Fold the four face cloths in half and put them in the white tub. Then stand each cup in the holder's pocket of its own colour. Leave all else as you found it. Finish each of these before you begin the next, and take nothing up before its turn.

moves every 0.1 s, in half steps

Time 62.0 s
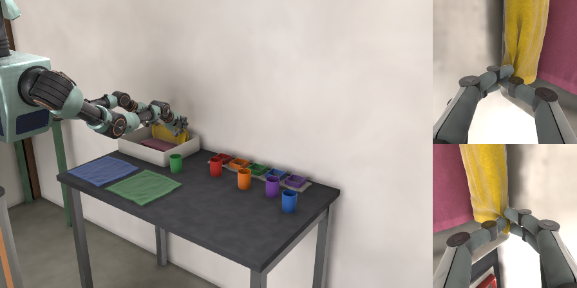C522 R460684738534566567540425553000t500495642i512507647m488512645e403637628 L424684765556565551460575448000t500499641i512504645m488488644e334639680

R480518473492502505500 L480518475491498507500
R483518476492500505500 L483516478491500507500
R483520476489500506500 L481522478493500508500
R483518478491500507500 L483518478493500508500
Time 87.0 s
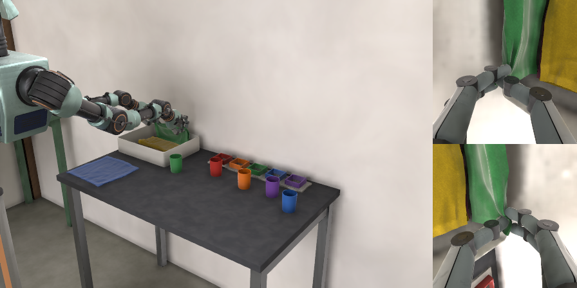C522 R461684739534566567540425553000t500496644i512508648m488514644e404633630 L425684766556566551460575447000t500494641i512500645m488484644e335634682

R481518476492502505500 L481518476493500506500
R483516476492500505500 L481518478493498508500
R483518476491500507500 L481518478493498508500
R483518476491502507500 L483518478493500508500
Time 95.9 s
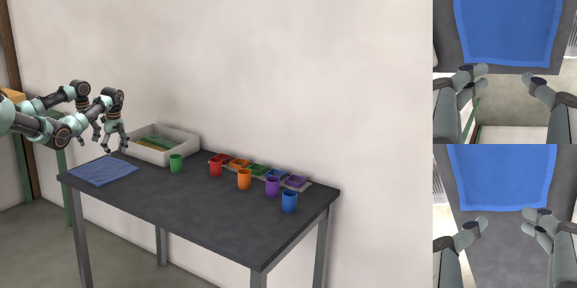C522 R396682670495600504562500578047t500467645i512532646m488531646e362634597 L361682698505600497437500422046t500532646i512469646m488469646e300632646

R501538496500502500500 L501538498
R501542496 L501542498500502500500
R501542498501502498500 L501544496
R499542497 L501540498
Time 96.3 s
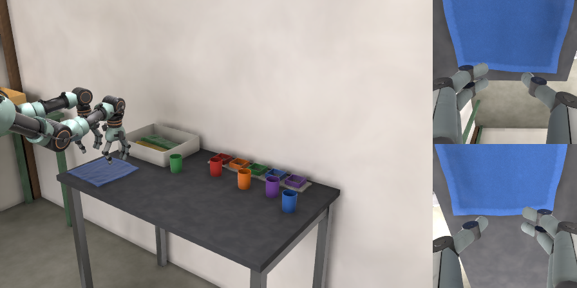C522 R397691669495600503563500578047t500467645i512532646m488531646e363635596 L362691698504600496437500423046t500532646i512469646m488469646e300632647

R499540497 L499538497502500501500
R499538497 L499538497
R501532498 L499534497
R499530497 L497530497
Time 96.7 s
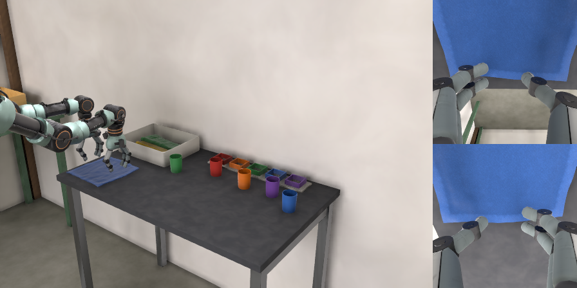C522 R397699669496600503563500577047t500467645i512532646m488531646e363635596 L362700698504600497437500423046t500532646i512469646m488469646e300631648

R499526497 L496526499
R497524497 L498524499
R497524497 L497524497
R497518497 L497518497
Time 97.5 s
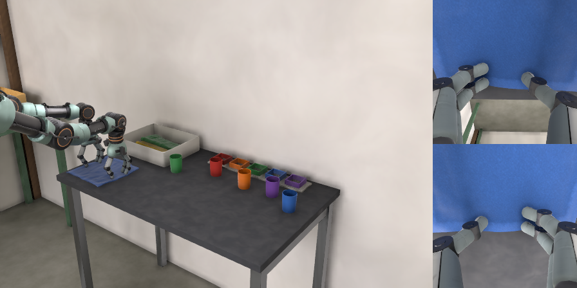C522 R397707670496600504563500577047t500467645i512531646m488531646e365634597 L362707698504600497437501422045t500532646i512470646m488470646e301627650

hold
Rt500504500i500496500m500497500 Lt500496500i500503501m500504501
Rt500505500m500496500 Lt500495500i500504500
Ri500495500 Lt500495500i500505500m500505500
Rt500505500i500495500m500496500 Lt500495500i500505500m500506500
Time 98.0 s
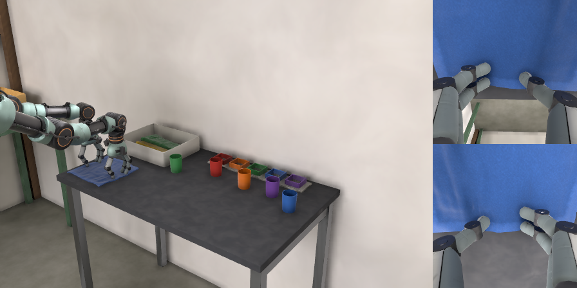C522 R397707670496600504563499577041t500471645i512528646m488530646e365634597 L363707699504600497437501422039t500529646i512473647m488471647e301627650

Rt500505500m500496500 Lt500495500i500505500
Rt500505500i500495500m500496500 Lt500494500i500505500m500506500
Rt500505500i500495500m500501500 L494502493t500494500i500505500m500502500
Rt500505500i500495500 Lt500494500i500505500
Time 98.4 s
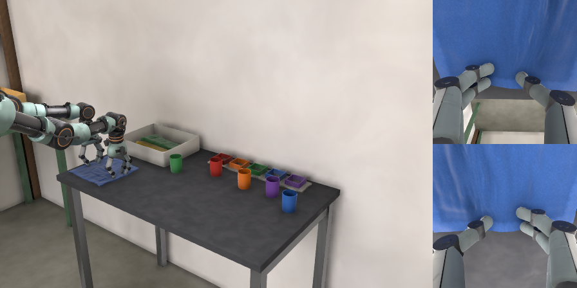C522 R397707670496600504563499577035t500475646i512523646m488530646e365634597 L363707699505600498437501422031t500523646i512478647m488472647e301627650

Rt500506500i500495500 Lt500494500i500506500
Rt500506499i500495500 Lt500493499
Rt500506499i500495500 Lt500493499i500506499m500502499
Rt500506499i500495500 Lt500493499i500506499
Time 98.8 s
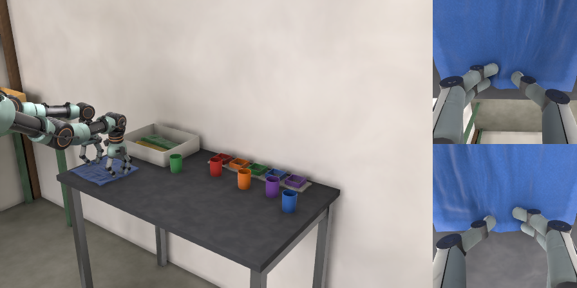C522 R397707670496600504563500577028t500479646i512518647m488530646e365634597 L363707699505600498437501422022t500517646i512484647m488471647e301626651

Rt500506500i500495500 Lt500494500i500505500
Rt500505500i500494500 Lt500495500i500505500m500501500
Rt500505500i500494500 Lt500494500i500505500
Rt500506499i500494499 Lt500493499i500506500m500501500
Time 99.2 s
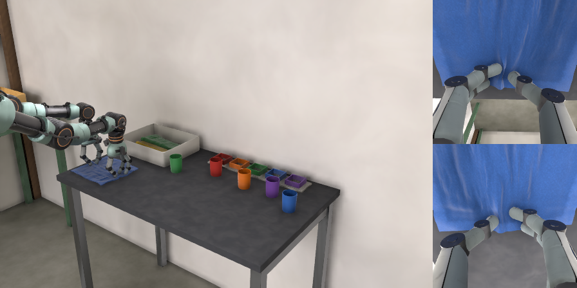C522 R397707670496600504563500577022t500483646i512514648m488530646e365634597 L363707698504600497437501422016t500512646i512488647m488471647e301626651

Rt500507499i500493499 Lt500493499i500506500m500501500
Ri500493499 Lt500493499i500506499
Rt500505500i500493499 Lt500494499i500507499
Rt500505500i500493499 Lt500499499i500508499
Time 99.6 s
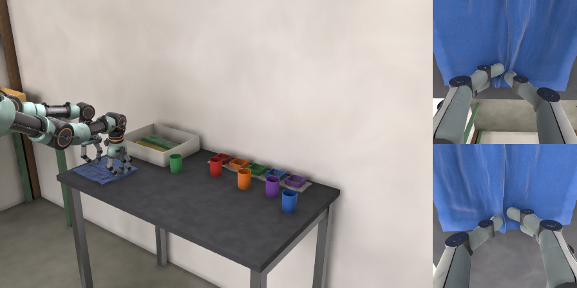C522 R397707670496600504563499577015t500488646i512511648m488530646e365634597 L363706698504600497437501422010t500508646i512491648m488471647e301626651

Rt500505500i500498499 Lt500498499i500503499
Rt500506500 Lt500487494i500511495m500510498
Rt500503499i500496498 Lt500476486i500519489m500519494
Rt500513493i500487495m500491498 Lt500469480i500526485m500524492
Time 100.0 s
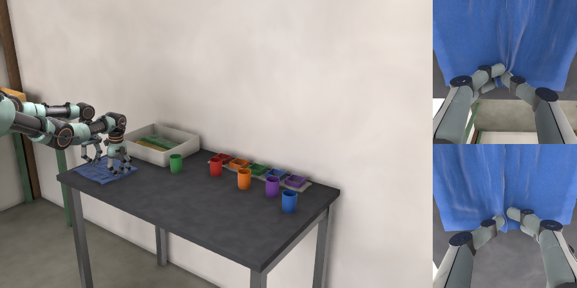C522 R397706670496600504563500577012t500491646i512510647m488530646e365634597 L363707698505600497437501422000t500501643i512492647m488484644e301626651

Rt500524486i500478490m500481495
Rt500529480i500473486m500476492 Lt500478485i500526486
Rt500526482m500482494
Rt500523484i500472485
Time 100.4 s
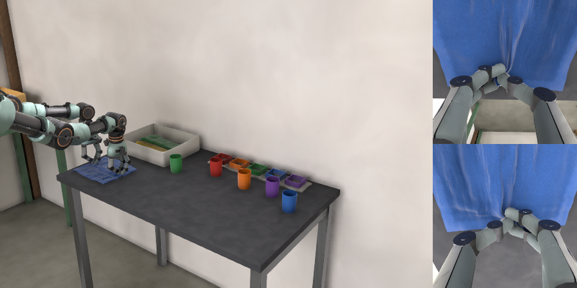C522 R397706670496600504563499577000t500503640i512508647m488511642e365634597 L363707698505600497437501422000t500498642i512492647m488485643e301626651

Rt500519488m500492498 Lt500478485
Ri500472486
Rt500519487
Rt500520487i500471485m500492497 Li500527486m500513495
Rt500521486m500491496
R498502495i500470484 Li500527485
R498496495t500521485 L495494496
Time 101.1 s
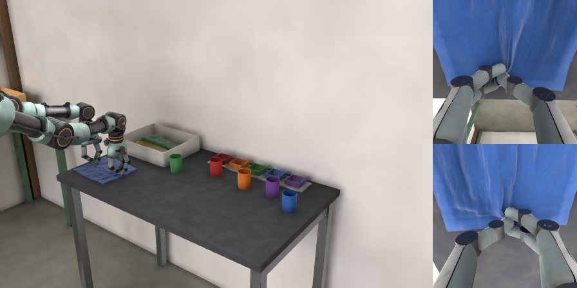C522 R397706670496600504563499577000t500504641i512508648m488507641e365634597 L363706698505600497437501422000t500498642i512493647m488485643e301626651

R498488495i500469484m500494498 L495486496
R500478496t500522485i500469483 L494476498t500479485m500514495
R500470496 L494470498498502499500t500480486i500519489
R496464499t500517488i500483491m500491497 L495464496
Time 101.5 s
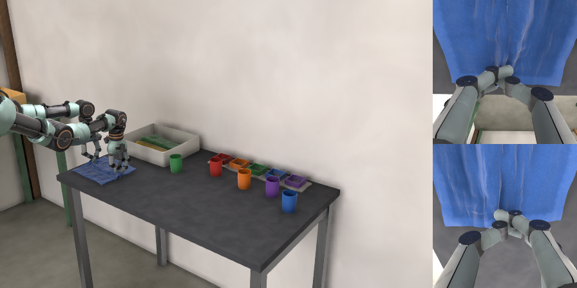C522 R398703669496600504563500577000t500509639i512494643m488509642e364635596 L363703698504600496436500423000t500495641i512503643m488484644e300630649

R496464499502500501500 L497464497
R498476499t500517487i500484490m500490496 L497478497m500515494
Rt500509492i500491493m500493498
hold
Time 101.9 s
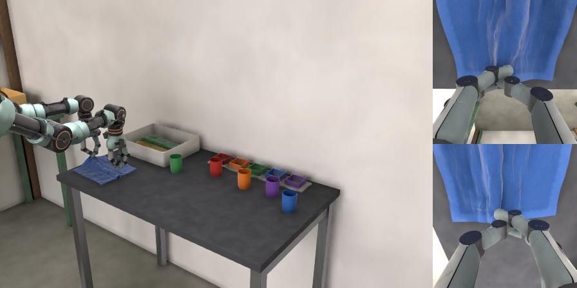C522 R397698670495600504563499577000t500509640i512494644m488510642e363636596 L362698698505600496436500423000t500495641i512503643m488484644e300631648

hold
hold
R497498497499500497500t500507494i500493495m500496499
R496498499497500497500t500500498i500500499m500501501
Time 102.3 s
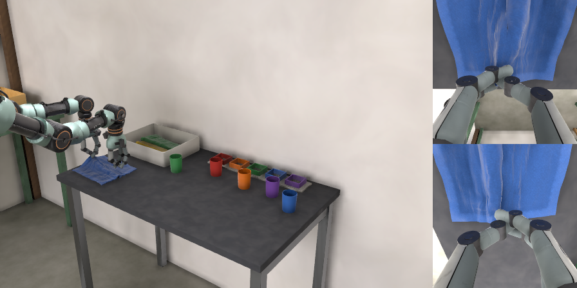C522 R397698670496600504563499577000t500507639i512495643m488509642e363636596 L363698698505600496436500423000t500495641i512503643m488484644e300631648

R496500499t500480504i500518504m500513504
R498502499t500466505i500529505m500523505
Rt500460506i500537506m500524504
R499502497
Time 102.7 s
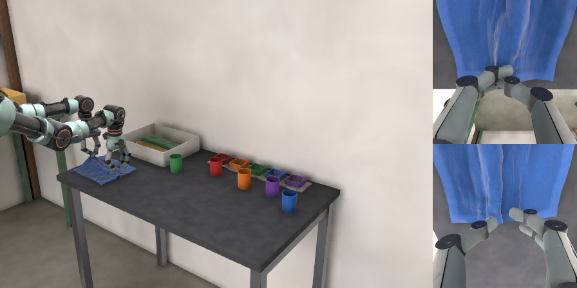C522 R397699670497600503563500577034t500475644i512521647m488531647e363635597 L363699698505600496436500423000t500495641i512503643m488484644e300631648

R496504499t500482501i500521501m500507500
R496504499m500502500
R496504499t500498500
R497504497
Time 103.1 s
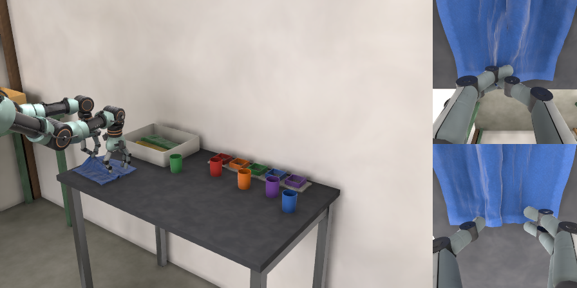C522 R397701670497600503563500577053t500464644i512534647m488535647e363634597 L363698698505600496436500423000t500495641i512503643m488484644e300631648

R497506497
R499506497t500500501
R498504499
R499504497m500499500
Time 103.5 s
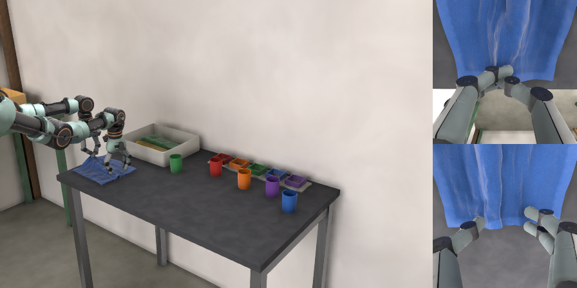C522 R397702671497600503563500577054t500464645i512535647m488535647e364634597 L363699698505600496436500423000t500495641i512503643m488484644e300631648

R497504497t500501500i500499499
R499504497
R499504497
R499506497
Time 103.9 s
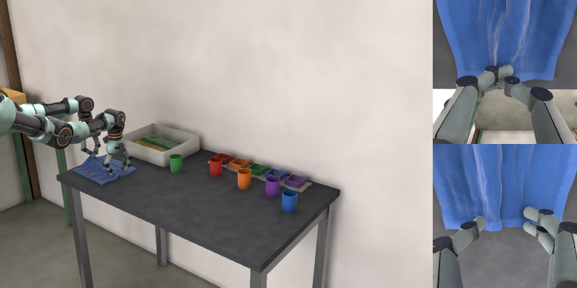C522 R397704671497600503563500577052t500465645i512534646m488534647e364633597 L363699698505600496436500423000t500495641i512503643m488484644e300631648

R497506497
R497506497
R498506495
R500506496
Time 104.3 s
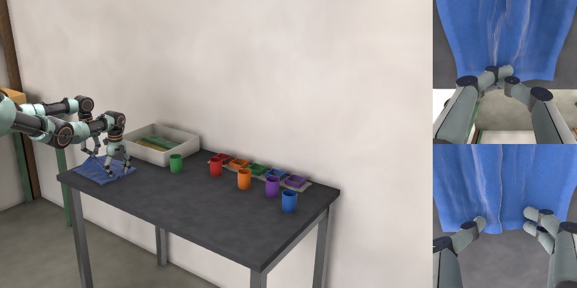C522 R397706670497600503563500577052t500465645i512534646m488534647e364633598 L363699698505600496436500423000t500495641i512503643m488484644e300631648

R499508497
R499506497
hold
Rm500501500
hold
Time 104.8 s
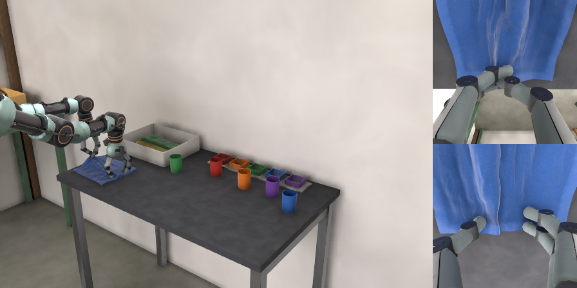C522 R397707671497600503563499577052t500465645i512533646m488533646e365632598 L362698698505600496436500423000t500495641i512503643m488484644e300631648

hold
R496502494t500505500i500496500m500496500
hold
Ri500496500
Rt500505500i500496500m500495500
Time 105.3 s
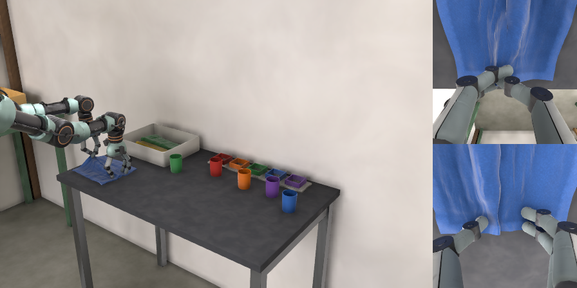C522 R397707671497600503563499577046t500468645i512530646m488532646e365632598 L362698698505600496436500423000t500495641i512503643m488484644e300631648

Rt500505500i500496500
Rt500505500i500496500m500500501
Rt500505500i500496500
Rt500505500i500496500
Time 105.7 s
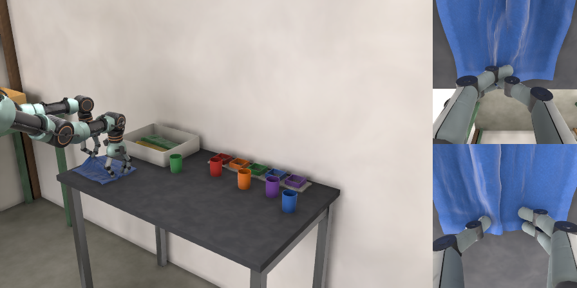C522 R397707671497600503563499577040t500472646i512526646m488532647e365632598 L362698698505600496436500423000t500495641i512503643m488484644e300631648

Rt500505500i500496501
Rt500506500i500496501
Rt500506500i500495500
Rt500506500i500494500
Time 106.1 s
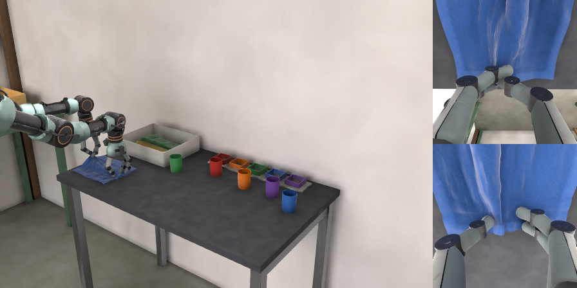C522 R397707671497600503563499577034t500477646i512523647m488532647e365632598 L362698698505600496436500423000t500495641i512503643m488484644e300631648

Rt500507499i500493499m500500499
Rt500507499i500494499
Rt500507499i500494499
Rt500501499i500494499
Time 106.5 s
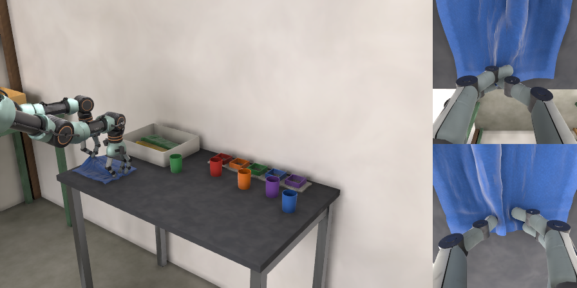C522 R397707671497600503563500577027t500481646i512517647m488533646e365632598 L362698698505600496436500423000t500495641i512503643m488484644e300631648

Ri500495500m500500501
Ri500495500
Ri500495500
Ri500494500m500501500
Ri500494499
Rt500500501i500493499
Rt500505499i500494498m500496500
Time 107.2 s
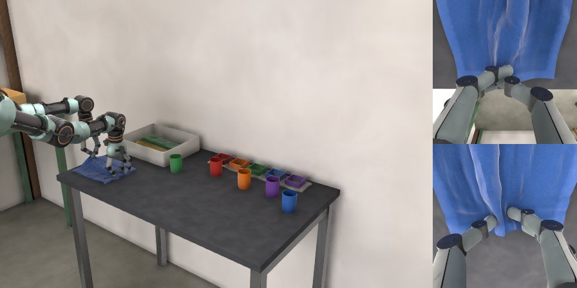C522 R397707671497600503563499577025t500479646i512511648m488532646e365632598 L362698698505600496436500423000t500495641i512503643m488484644e300631648

Rt500517493i500485493m500486497
Rt500528486i500477488m500477494
Rt500528485i500477488m500476493
hold
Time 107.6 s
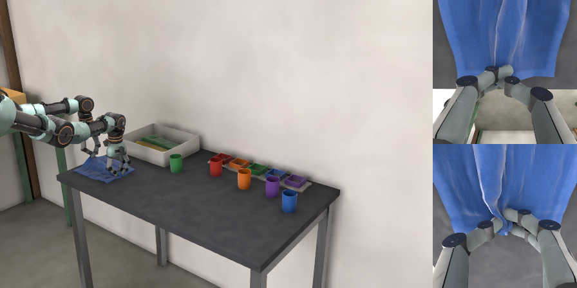C522 R397707671497600503563500577003t500490642i512506645m488513642e365632598 L362699698505600496436500423000t500495641i512503643m488484644e300631648

Rt500524487i500477489m500489497
Ri500476488
hold
Rt500524486i500474487m500490496
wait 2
R499492497t500525486m500489496 L497496497
R497482497 L497492497
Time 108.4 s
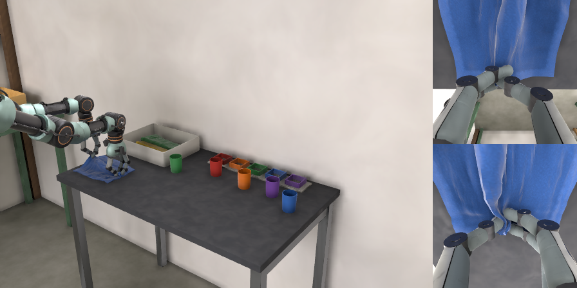C522 R397707671497600503563500577002t500490643i512506646m488512643e365632598 L362698698505600496436500423000t500495641i512503643m488484644e300631648

R497474497 L497490497
R498470495t500525485i500473486m500489495 L497488497
R501464498501500503500 L497486497
R501462498t500526485 L498484499
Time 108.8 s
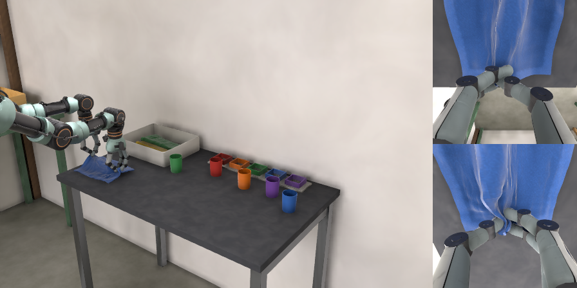C522 R397701671496600503563500577001t500491643i512506647m488512643e364634597 L362697698505600496436500423000t500495641i512503643m488484644e300631648

R501458498 L500480500
R498456499502500501500 L500476500499498497500
R502452501504500501500t500526484i500472485m500488495 L499470502501498496500
R502450501504498500500 L499466504502498494500
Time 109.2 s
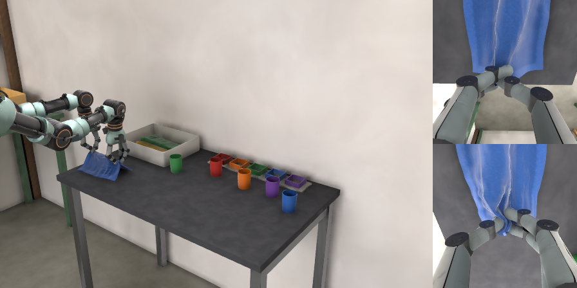C522 R397692671495600505563499577001t500491644i512507647m488512643e363635597 L363692699506600496437501422000t500494641i512503643m488484644e300632648

R505448504507498498500 L501456503504498495500
R508446507508498497500 L504450506505498493500
R513446511508498497500 L509444510505500493500
R514446514508498497500 L509442514505500493500
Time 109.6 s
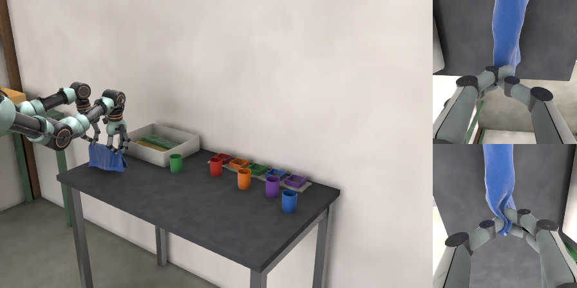C522 R399681673497599510562494578001t500491644i512507647m488512643e363634597 L364682701511599499438506422000t500494641i512503643m488484644e300632647

R515450517510498495500 L511444517505498491500
R515452517510500495500 L511450515508498490500
R514456518511500494500 L513454516510500491500m500516494
R516456519514498492500 L514456518511500489500
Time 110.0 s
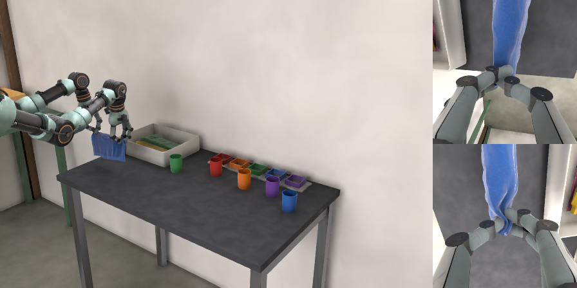C522 R403672677500598517561486578001t500491644i512507647m488512643e365631598 L367672705517598505439514422000t500494641i512503643m488484644e301630648

R517458522514498491500i500471485 L515458521511500489500
R519460524514498492500 L517460524511500489500
R520462527514498492500 L519462524511500489500
R520466525514498492500t500526484i500471484 L518466526511500489500i500517490
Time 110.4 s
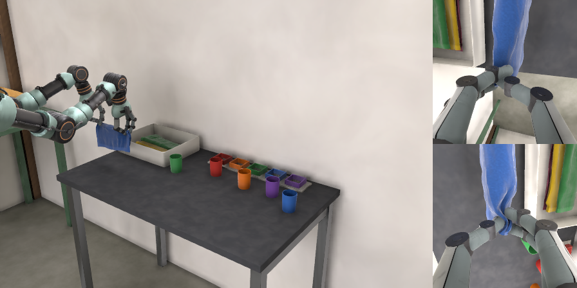C522 R407664683505596527559475577001t500491643i512507648m488512643e367628600 L372663710525596512441525423000t500494641i512503643m488484644e301627650

R519470524512498492500 L519470524510500491500
R517474522509500493500 L515474521510498491500
R515476521508500495500 L514478520507498492500
R512482518508500497500 L512482518507500494500
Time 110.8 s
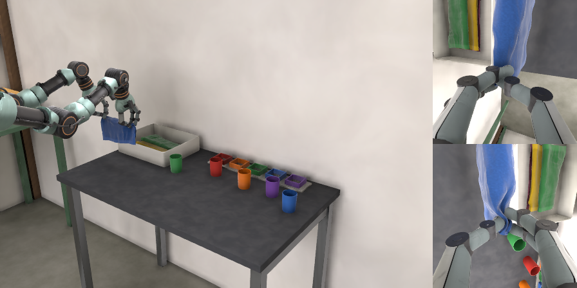C522 R411658689510593534557467575001t500492643i512507648m488512643e368625601 L376658716531593518443533425000t500494641i512504643m488484644e302624651

R509484514508498497500 L509484514507500494500i500516491
R509488510506498496500 L506488511
R505492504 L502492505
L500494500t500480486
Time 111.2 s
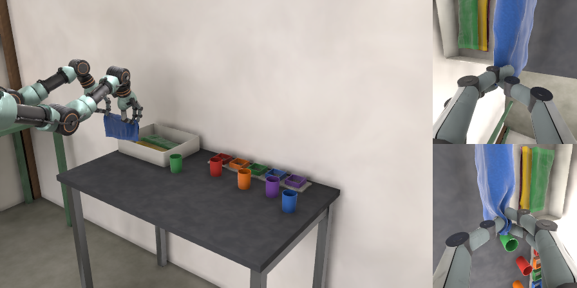C522 R414656692512592538556462574001t500492643i512507648m488512643e370623602 L378656719533592521444537426000t500494641i512504643m488484644e302622653

Rm500487494
hold
hold
Li500517490
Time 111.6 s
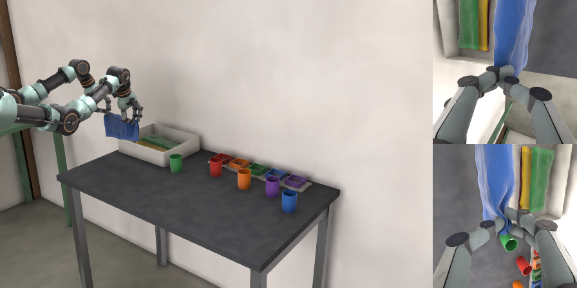C522 R414656692512592538556462574001t500492643i512507648m488512643e370623602 L378656719533592521444537426000t500494641i512504643m488483644e302622653

L498498495
hold
Lm500517493
hold
L499498497
hold
B503499500
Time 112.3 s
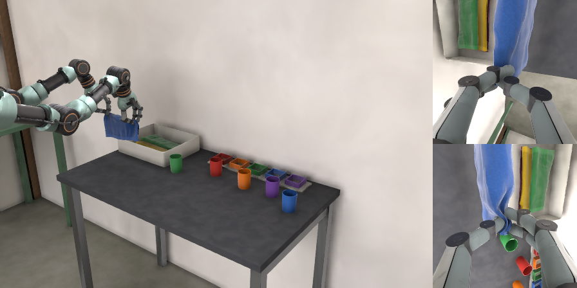C522 R414656692512592538556462574001t500492643i512507648m488512643e370623602 L378656719533592521444537426000t500494641i512504643m488483644e302622653

B510498500
B521496500
B533494500
L503504503500500500500 B542492500
